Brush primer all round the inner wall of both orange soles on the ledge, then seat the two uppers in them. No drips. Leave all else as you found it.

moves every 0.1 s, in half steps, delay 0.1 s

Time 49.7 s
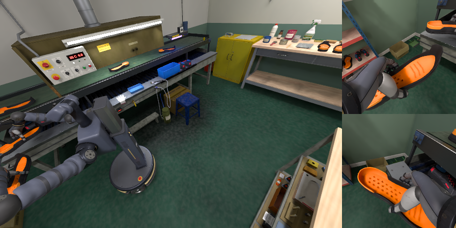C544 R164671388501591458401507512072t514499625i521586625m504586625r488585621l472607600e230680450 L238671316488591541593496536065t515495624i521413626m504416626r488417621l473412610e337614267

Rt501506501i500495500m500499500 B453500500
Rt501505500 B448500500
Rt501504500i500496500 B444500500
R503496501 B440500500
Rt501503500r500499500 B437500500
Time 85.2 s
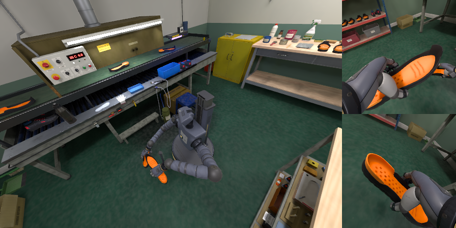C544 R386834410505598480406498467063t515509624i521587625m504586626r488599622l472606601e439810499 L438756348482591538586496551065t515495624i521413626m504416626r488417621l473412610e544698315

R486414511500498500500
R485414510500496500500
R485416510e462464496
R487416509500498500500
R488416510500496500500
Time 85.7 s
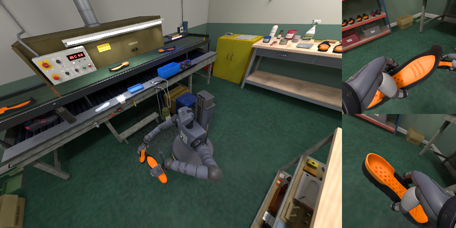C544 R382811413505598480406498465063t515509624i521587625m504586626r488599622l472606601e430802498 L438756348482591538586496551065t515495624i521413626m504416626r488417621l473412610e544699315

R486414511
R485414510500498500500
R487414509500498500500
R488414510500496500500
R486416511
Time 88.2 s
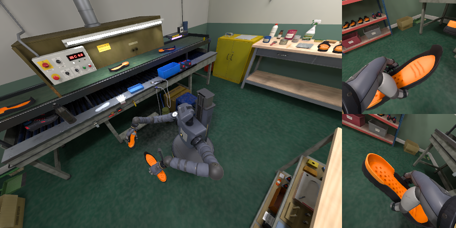C544 R373744419507598480409498459063t515509624i521587625m504586626r488599622l472606601e410756493 L438744348481590538586496551065t515495624i521413626m504416626r488417621l473412610e544688315

R503452501e499454498 L502452499e503456501
R500456500e500458500 L500456500e500458500
R500458500e500458500 L501458502e500460500
R500458500e499458498 L501458502e500460500
R501458502e500460500 L502458499e500460500
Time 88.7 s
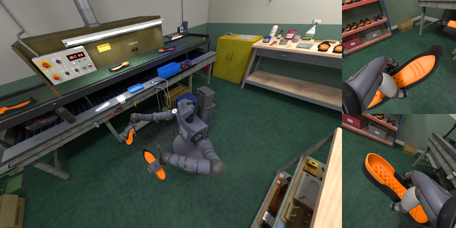C544 R373730419507598480409498459063t515509624i521587625m504586626r488599622l472606601e410741492 L438730348481591538586496551065t515495624i521413626m504416626r488417621l473412610e544674315

R501458502e500460500 L500458500e500458500
R500456500e499458498 L500456500e500458500
R500456500e500458500 L501456502e500458500
R501456502e500456500 L503456501e500458500
R501458502e500458500 L502458499e500458500
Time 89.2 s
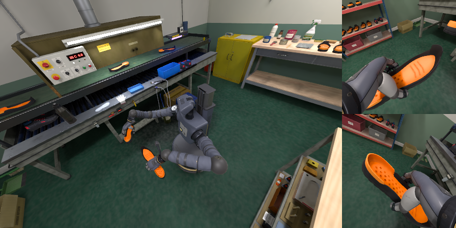C544 R373720419507598480409498459063t515509624i521587625m504586626r488599622l472606601e410732492 L438720348481591538586496551065t515495624i521413626m504416626r488417621l473412610e544665315

R500454500e499456498 L500456500e500458500
R502456499e499456498 L500456500e500458500
R503454501e500456500 L500454500e500458500
R501456502e500458500 L502456499e500458500
R500456500e500456500 L503456501e500458500
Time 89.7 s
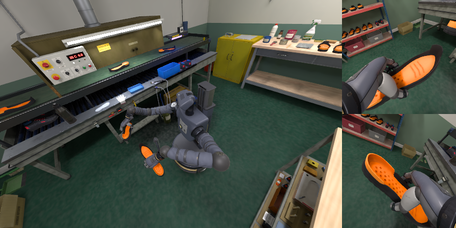C544 R373707419507598480409498459063t515509624i521587625m504586626r488599622l472606601e410718492 L438707347482591538586496551065t515495624i521413626m504416626r488417621l473412610e544651315

R500454500t500515499i499489500m501496500e500456500 L501454502e500456500
R501452502e500454500 L500454500e500456500
R501454502e500456500 L500456500e500456500
R500456500e500456500 L502456499e500458500
R500456500e500458500 L503456501e500458500
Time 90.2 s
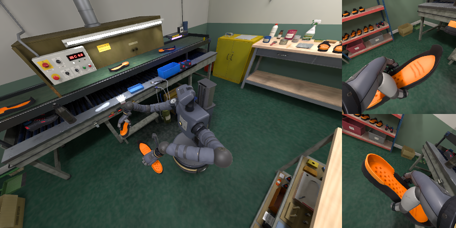C544 R373695419507598480409498459063t514509624i521587625m504586626r488599622l472606601e410706492 L438695347482591538586496551065t515495624i521413626m504416626r488417621l473412610e544639315

R503454501e500456500 L501454502e501456502
R503456501e500458500 L501456502e500458500
R501456502e500456500 L500456500e500458500
R500456500e500458500 L502458499e500458500
R500454500e499456498 L502454499e501458502
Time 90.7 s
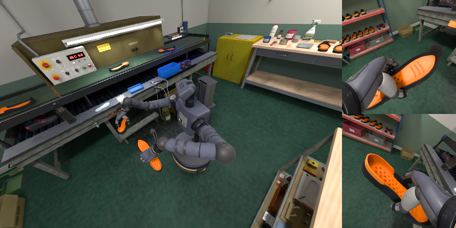C544 R373684419507598480409498459062t514509624i521587625m504586626r488599622l472606601e410696492 L438685348481591538586496551065t515495624i521413626m504416626r488417621l473412610e544630315

R500458500e499458498 L501456502e500460500
R501458502e500460500 L501458502e500460500
R501462502t502515499e501462502 L500462500e500460500
R503468501e502464503 L502468499e499462498
R502474499e502472503 L503476501e499468498
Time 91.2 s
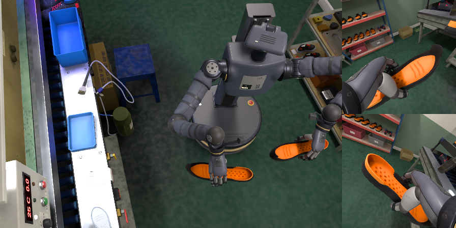C564 R562816330521598498497498400062t514509624i521587625m504586626r488599622l472606601e512827395 L655816358457591500492496600065t515495624i521413626m504416626r488417621l473412610e730761440

R500482500e499482502 L499482502e501480498
R500490500 L500490500e500492500
hold
hold
R499494502
hold
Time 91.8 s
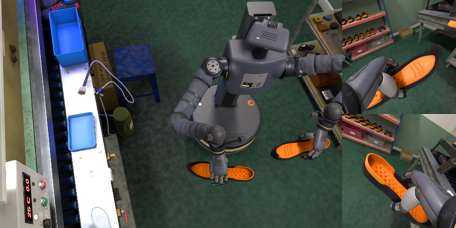C564 R562813330521598498497498400062t515509624i521587625m504586626r488599622l472606601e512823396 L655813358458591500492496600065t515495624i521413626m504416626r488417621l473412610e730756439

R499496502
B500500498
B500500492
B500500484
B500500475
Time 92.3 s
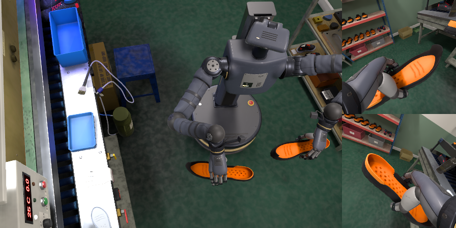C564 R561813331521598498496498400062t515509624i521587625m504586626r488599622l472606601e511823397 L654813358457590500493496600065t515495624i521413626m504416626r488417621l473412610e730756438

L497496501 B500500468
B500500461
R496496502t503515499m499496499 B500500455
L499498502 B500500448
B500500442
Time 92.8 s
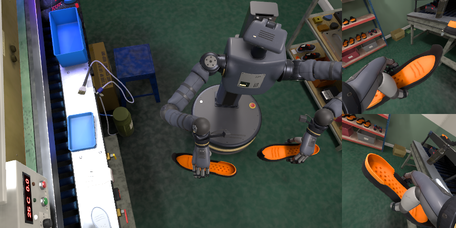C564 R541813338520598495484498401062t515509624i521587625m504586626r488599622l472606601e501823411 L637813353458590506506496600065t515495624i521413626m504416626r488417621l473412610e723756423

R499498502 B500500436
B500500432
L499496502 B500500428
B500500424
Rt500515499m501497500 B500500421
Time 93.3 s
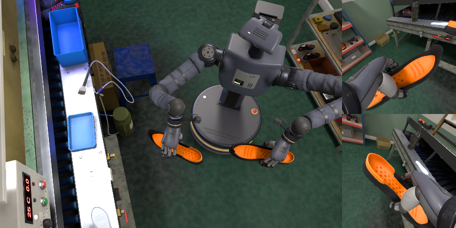C564 R508813360519598490460498408062t516508624i521587625m503585626r488599622l472606601e487823440 L605813351461591516530496595065t515495624i521413626m504416626r488417621l473412610e705756398

L499498502 B500500420
B500500419
R501496503 B500500418
B500500417
B500500418
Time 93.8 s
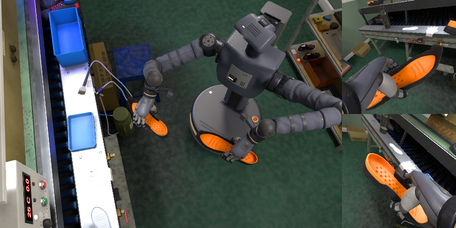C564 R476813398515598485434498425063t515509624i521587625m504586626r488599622l472606601e480823480 L565813360467591527558496582065t515495624i521413626m504416626r488417621l473412610e675755373

B500500421
B500500424
B500500427
B500500430
B500500435
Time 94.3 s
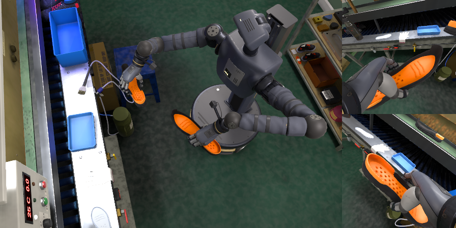C564 R457813442510598481415498448063t515509624i521587625m504586626r488599622l472606601e485823520 L531813379477591536579496561065t515495624i521413626m504416626r488417621l473412610e640755359

B500500441
B500500447
R501498498 B500500453
R501498498 L504498498 B500500459
B500500467
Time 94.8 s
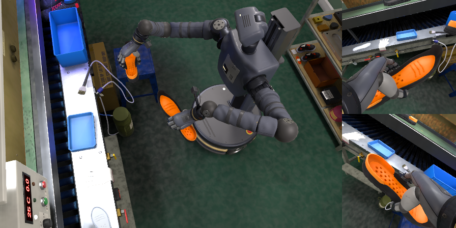C564 R452813477505598479405498468063t515509624i521587625m504586626r488599622l472606601e497823546 L510813399485591540591496542065t515495624i521413626m504416626r488417621l473412610e612755356

B500500474
R502496497 L501496498 B500500482
L501496498 B500500490
hold
hold
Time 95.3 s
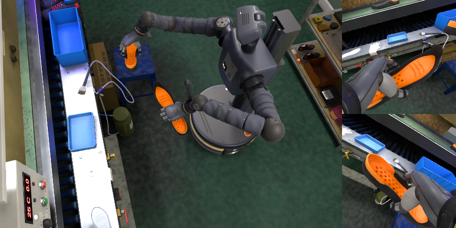C564 R452813491503598479403498477063t515509624i521587625m504586626r488599622l472606601e503823556 L503813408489591541594496534065t515495624i521413626m504416626r488417621l473412610e601756357

hold
B506500502
B519500507
B535500514
B547501519
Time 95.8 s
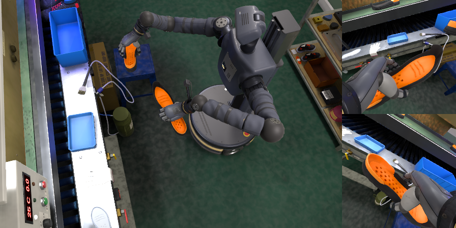C564 R448812488503598479403498475063t515509624i521587625m504586626r488599622l472606601e494823552 L500812406488591541594497535065t515495624i521413626m504416626r488417621l473412610e596756354

B554501522
B556501522
R503496499 B552501520
B544501518
R503496502 B532501513
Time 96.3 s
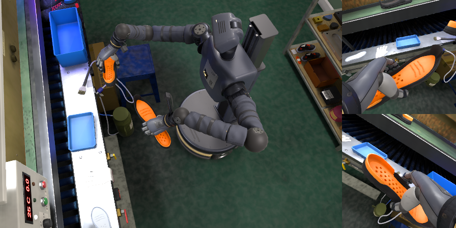C564 R422813466505598480405498468063t515509624i521587625m504586626r488599622l472606601e467823536 L480813389486591540591496542065t515495624i521413626m504416626r488417621l473412610e582756346

B517500506
B509500499
B515500494
B530500490
B544500486
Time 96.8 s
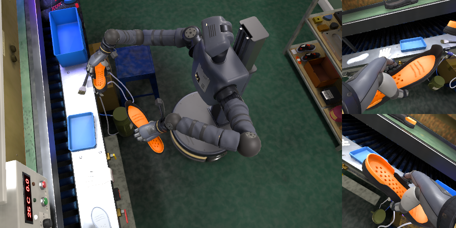C564 R411812460505598479406497467063t515509624i521587625m504586626r488599622l472606601e452823529 L471812383484591539590497543065t515495624i521413626m504416626r488417621l473412610e570756340

B553499484
B556499483
B553499485
B545500488
B533500491
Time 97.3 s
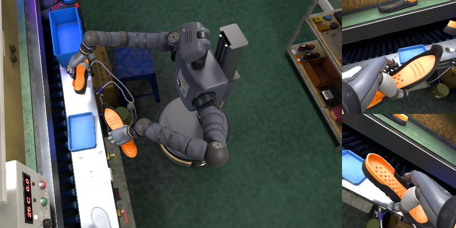C564 R386813458504598479404498472063t515509624i521587625m504586626r488599622l472606601e433823526 L441813378487591540592496538065t515495624i521413626m504416626r488417621l473412610e541756331

B518500494
hold
hold
hold
hold
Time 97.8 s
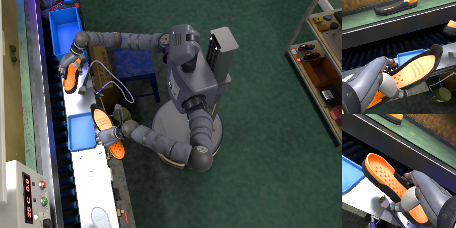C564 R378813458504598479404498474063t515509624i521587625m504586626r488599622l472606601e426823525 L431813378488591541593496536065t515495624i521413626m504416626r488417621l473412610e530756328

hold
Rt500515499i501490500
hold
hold
hold
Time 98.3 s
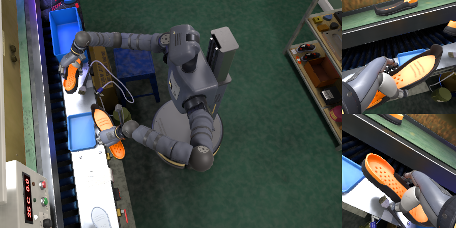C564 R377813458504598479404498474063t514509624i522587625m504586626r488599622l472606601e426823525 L431813377488591541593496537065t515495624i521413626m504416626r488417621l473412610e530756328

B501500500
B507500500
B514500500
B516500500
B510500499
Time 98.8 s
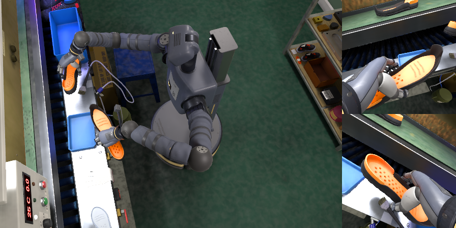C564 R374813457504598479404498474063t514509624i522587625m504586626r488599622l472606601e421823523 L427813376487591541593496537065t515495624i521413626m504416626r488417621l473412610e526756327

Rt502515499i499490500
hold
hold
hold
hold
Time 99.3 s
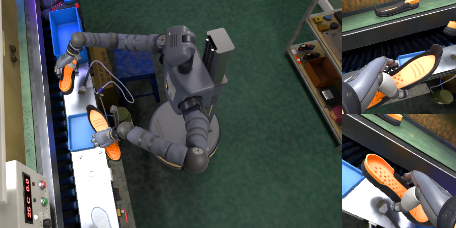C564 R373813457504598479404498474063t514509624i522587626m504586626r488599622l472606601e421823523 L426813376488591541593496537065t515495624i521413626m504416626r488417621l473412610e525756327

hold
Rt503515499m499496499
hold
hold
R491516499504500500500 L478504512499508502500
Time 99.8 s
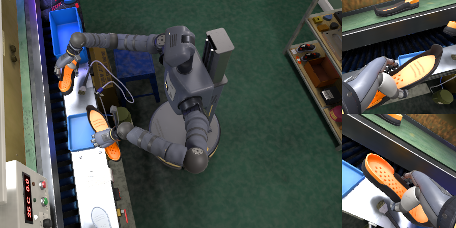C564 R372813456504598479404498474063t516509624i521587626m503586626r488599622l472606601e421823523 L426813375488591541593496537065t515495624i521413626m504416626r488417621l473412610e525756327

R480536497509498501500 L455512526499514502500
R467556496513498501500 L434522539499520502500
R463566496515498502500 L420524545498526503500
R465566495515498502500 L417524547499528506500
R472562497513498501500 L417526547499528506500
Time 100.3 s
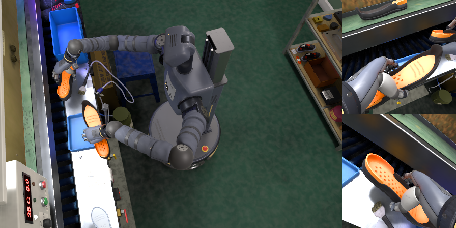C564 R365826456503599490404500472063t516509624i521587626m503586626r488599622l472606601e421827522 L410818385494591541598498519065t515495624i521413626m504416626r488417621l473412610e504757331

R480556497 L422530543500524504500
R488550497503500502500 L428534536500520504500e421562510
R492542497t500515499i499489500m501496500 L451540519498512503500e443568497
R494538499 L471544501499504502500e468558492
R500530500 L486540496e483540494
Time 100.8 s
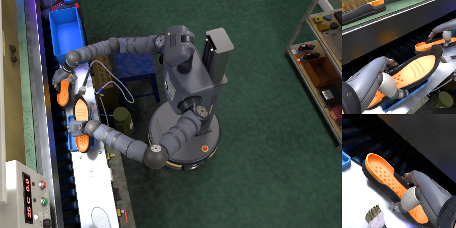C564 R360840455502600495404501472063t516509624i521587626m503586626r488599622l472606601e423832522 L393827394499591541600501502065t515495624i521413626m504416626r488417621l473412610e487770334

R503522502 L493532496e493528493
R503516502 L497520498
R504510500 L500512500
R504504500 L502506501
hold
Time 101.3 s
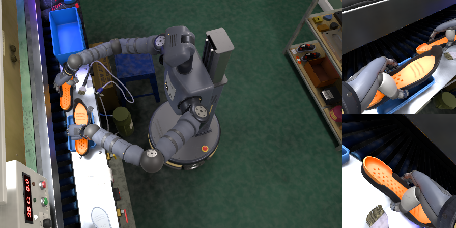C564 R360847455502600495404501472062t515509624i521587626m504586626r488599622l472606601e425835523 L391836393498591541600501501065t515495624i521413626m504416626r488417621l473412610e484777333

L501498498
R500500500
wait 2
Rt500507500i500495500m500498500 L500500500t500495500i500503500m500501500r500501500l500499500
Rt500499500i500499500m500499500 Lt500499500i500501500m500501500r500499500l500499500
Rt500499500i500502500m500502500r500502500l500502499 Lt500502500i500498500m500498500r500498500
Rt500498500i500503500m500503500r500503500l500503498 Lt500503500i500497500m500497500r500496500l500497499
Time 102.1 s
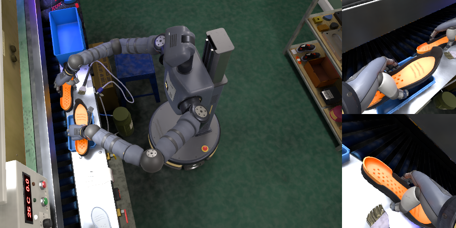C564 R360847455502600495404500472065t515506624i521587626m504586626r488599622l472606601e425835523 L391836393498591541600501501067t515496624i521413626m504415626r488417621l473412609e484777333

R502500501t500498500i500504500m500505500r500505500l500504497 Lt500503500i500496500m500496500r500496500l500496499
Rt500492500i500508500m500508500r500509498l500507494 Lt500507500i500492500m500489500r500489500l500492497
Rt500484499i500512500m500515500r500514493l498514488 Lt501514499i500488500m500482499r500485500l500491496
Rt500484498i500516497m500515499r500516491l499511490 Lt501518496i500482496m500479497r500478498l499486493
Ri500510497m500511499r500509494l499507493 L502500501t501512497i500487496m500486497l499490495
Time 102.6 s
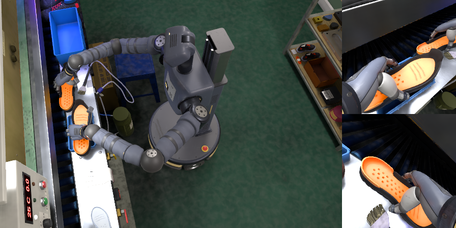C564 R361847455502600495404501472084t515498624i521597626m504596626r488609620l471615594e425835523 L391836393498591541600502501087t515505624i521403626m504403626r488405622l473404607e484777333

Rt500496499i500505498r500502499l501500500 Lt500505498
Ri500504498r500496503l500498502 Ll499496497
Ri500505498r500494504l501497503 Ll500497498
Ri500505498r500493504l501495505
Rr500493504l501495505
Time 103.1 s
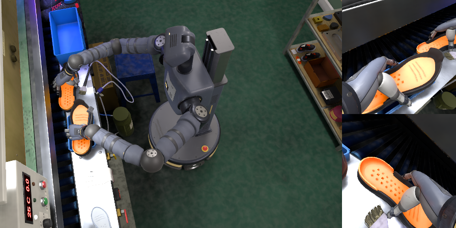C564 R361847455502600495404501472096t515487623i521605624m504606625r488615617l471619591e425835523 L391836393498591541600501501096t515517621i521394624m504389623r488389620l472393600e484777333

Rt500501501i500503499r500494503l500494505
Ri500501500l500494505
Rt501502501l500494505
Ri500499500l500494504
Rl500494504
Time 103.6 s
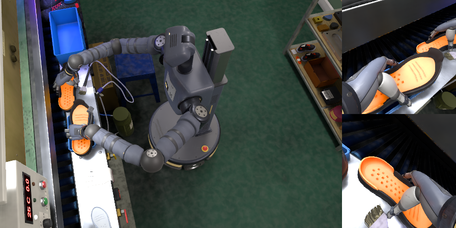C564 R361847455502600495404501472096t515487623i521608623m504606625r488607621l472609599e425835523 L391836393498591541600501501096t515517621i521394624m504389623r488389620l472392600e484777333

hold
hold
R500486500t500493497i500505497m500506497r500505497l500504498 L500486496
R500472500t499492496i500506496l500505497 L503468492
R501456498t499494497i500504498 L509450489
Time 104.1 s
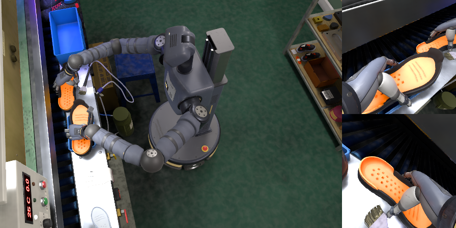C564 R361846455502600495404501472096t516487623i521608623m504607625r488608621l472603603e425835523 L391835393498591541600501501096t515517621i521394624m504389623r488389620l472392600e484776333

R506444501t500498499i500501500l499504497 L516438489
R528436508t500501500i500499501r500501500 L538428488
R550432514 L557424491
R556438516l499504497 L558432494
R546454512l499504497 L545448495
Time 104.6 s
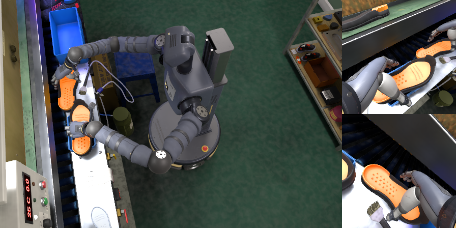C564 R366831457502600495404500472096t515483620i521612621m504612622r488613618l472607600e422829523 L398818390498591541600502502096t515517621i521394624m504389623r488389620l472392600e494770329

R524476508 L524474496
hold
R500500500 L499500502
L499500502
hold
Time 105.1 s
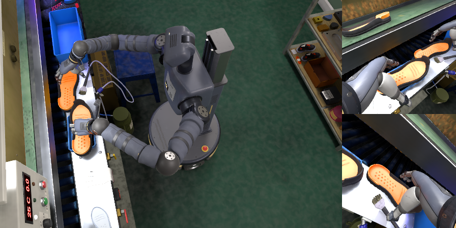C564 R372824459502600495404501472096t515483620i521612621m504612622r488613618l472608600e422827524 L405811389498591541600502502096t515517621i521394624m504389623r488389620l472392600e499767327

hold
B499500500
B492500500
B483500500
B480500500
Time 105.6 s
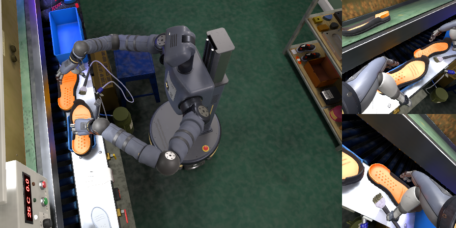C564 R375825460503600495404501472096t515483620i521612621m504612622r488613618l472608600e425827525 L407811390499591541600501501096t515517621i521394624m504389623r488389620l472392600e503767329

B487500500
hold
hold
hold
hold
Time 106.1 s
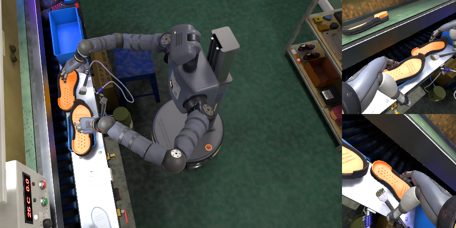C564 R378825461502600495404501472096t515483620i521612621m504612622r488613618l472608600e429827527 L411811391498591541600501501096t515517621i521394624m504389623r488389620l472392600e506767330

hold
hold
hold
hold
hold
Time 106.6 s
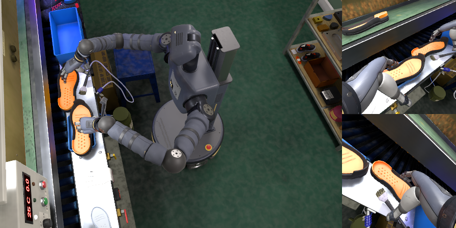C564 R379824461502600495404501472096t515483620i521612621m504612622r488613618l472608600e428827527 L411811391498591541600501501096t515517621i521394624m504389623r488389620l472392600e506767330

hold
Ri500498501m500499500
Rt500502501i500497502m500497501r500498501l500502499
Rt500504503i500495503m500496503r500496502l499500500
Rt500506503m500495503r500495503l500497502
Rt500504502l500496503
hold
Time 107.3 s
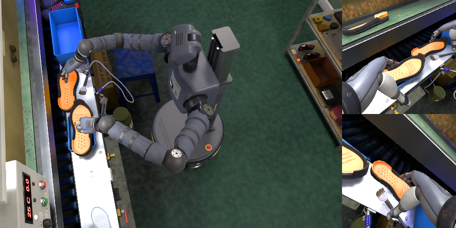C564 R379824461502600495404501472096t515487623i521607624m504608625r488609621l472607600e428827527 L411811391498591541600501501096t515517621i521394624m504389623r488389620l472392600e506767330

Rl500498501
hold
R505500503499502502500t500506502i500493502m500493500r500493500l500495503 L504500500
R520498510500506504500t500511501i500488501m500488500r500488500l500491505 L512500503500498500500
R533496518502510508500t500512501i500488501m500488500r500488500l500489505e509492534 L522498506500496500500
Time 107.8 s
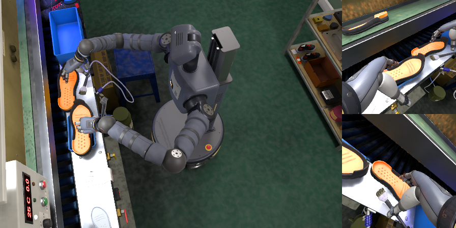C564 R380825461501600495404500473096t515490624i521602625m504603625r488603622l472600605e429828528 L412811391498591541600501502096t515517621i521394624m504389623r488389620l472392600e507767329

R546494524502514513500t500511500i500489500m500488500r500488500l500490504e515476556 L530496509500494500500
R553494528500516514500t500510500i500489500m500488500r500488500l500491502e518466563 L534496509500494500500
R557494530500516514500t500512500i500489500m500488500r500488500l500487501e520464559 L534498509500494500500
R557496530502516513500t500512500i500490500m500488500r500488500l500488500e520462555 L534498509500494500500
R553496533502518513500t500511500i500489500m500488500r500488500l500489500e519466545 L534496509500494500500
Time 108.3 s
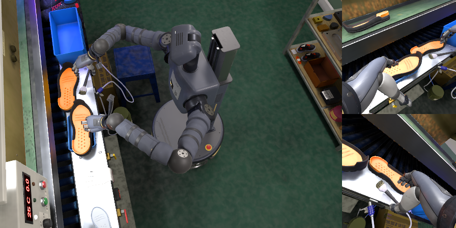C564 R391823468489599496402489485063t515507625i521585626m504585625r488585622l472584610e433821541 L419810393496591541600501507096t515517621i521394624m504389623r488389620l472392600e512765328

R548498537502518515500t500510500i500488500m500488500r500488500l500490500e522468544 L534498509500492500500
R539504543502516515500t500510500i500488500m500488500r500488500l500490500e526478545 L534498509500492500500
R525508546502516513500t500510500i500494500m500495500r500495500l500495500e529488541 L536496510500494500500
R507508549502516513500t500509500i500494500m500494500r500495500l500497500e530500540 L534498509498494499500
R493510550503514511500t500502499i500496499m500498499r500497500e532500539 L534498509500494500500
